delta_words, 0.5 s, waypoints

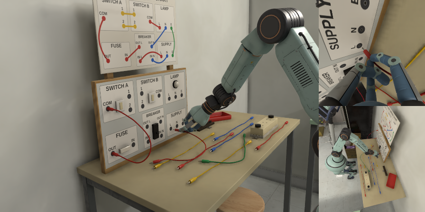R 82 356 1084, -69 66 28, 37 67 -64, 13, tips 0 28 100, 8 -1 142, -7 0 141. Base. Camera 425, -1 21 98, 100 6 0

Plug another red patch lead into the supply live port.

R up 1 tipaway 0 close 2t500500500i487499494m513499493 B500500500
